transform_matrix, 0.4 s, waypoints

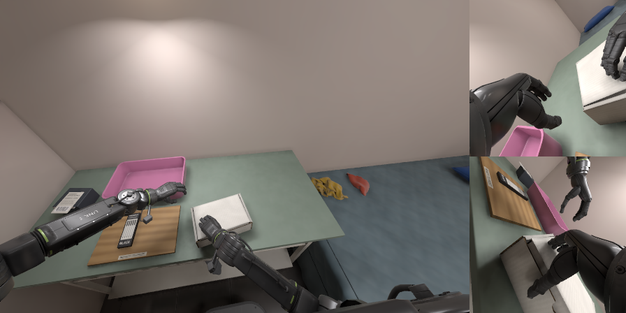R 413 56 78, 32 6 -94, 73 61 29, 81, tips 13 -10 103, 18 89 104, 4 90 106, -11 90 103, -24 88 86. L 550 170 157, 26 -30 -92, -48 78 -39, 41, tips 13 -11 105, 18 -64 105, 3 -65 105, -10 -65 102, -23 -68 92. Base. Head -9 43. Camera 135 -11 756, 72 -11 -68, -15 -99 0
right matrix: -0.598 0.734 0.322 0.413 0.787 0.614 0.060 0.056 -0.154 0.290 -0.945 0.078; gripper: 0.081; thumb: 0.013 -0.010 0.103; index: 0.018 0.089 0.104; middle: 0.004 0.090 0.106; ring: -0.011 0.090 0.103; little: -0.024 0.088 0.086
left matrix: -0.835 -0.484 0.261 0.550 -0.546 0.783 -0.298 0.170 -0.060 -0.392 -0.918 0.157; gripper: 0.041; thumb: 0.013 -0.011 0.105; index: 0.018 -0.064 0.105; middle: 0.003 -0.065 0.105; ring: -0.010 -0.065 0.102; little: -0.023 -0.068 0.092
base: 0.000 0.000 0.000
head: -0.151 0.749

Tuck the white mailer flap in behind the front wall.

right matrix: -0.648 0.698 0.305 0.414 0.749 0.656 0.093 0.052 -0.135 0.288 -0.948 0.102; gripper: 0.080; thumb: 0.012 -0.010 0.103; index: 0.019 0.086 0.105; middle: 0.004 0.089 0.105
left matrix: -0.655 -0.594 0.468 0.542 -0.750 0.585 -0.308 0.224 -0.090 -0.553 -0.828 0.172; gripper: 0.034; thumb: 0.013 -0.014 0.104; index: 0.018 -0.062 0.105; middle: 0.003 -0.064 0.105; little: -0.023 -0.066 0.092
